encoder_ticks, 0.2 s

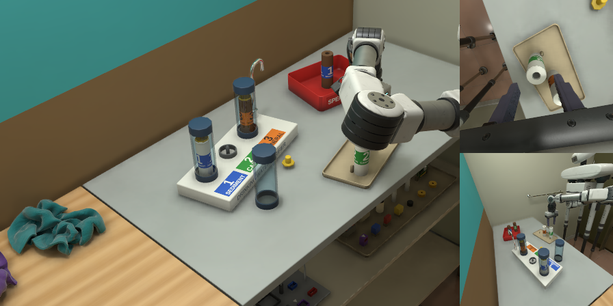R joints -84 107 78 142 71 83 -148, 527 48 1007, 1 0 -100, 100 -1 1, 54. Torso joints 665. Base. Camera -278 1194 1949, 61 -53 -59, -70 -71 -8
1088,3265,2936,3665,2854,2995,363,54,665,0,0,2048

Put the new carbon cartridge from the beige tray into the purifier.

1094,3254,2985,3674,2899,2973,356,54,665,0,0,2048
